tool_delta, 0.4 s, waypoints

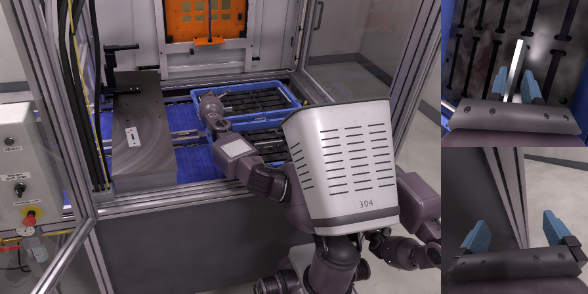R 738 1284 1106, 26 20 94, 96 0 -27, 94. L 21 1081 1793, 42 73 54, 33 43 -84, 28. Camera 1922, 1 60 80, 100 -1 0

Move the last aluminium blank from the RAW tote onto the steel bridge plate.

R500500500 L499500501500500500472
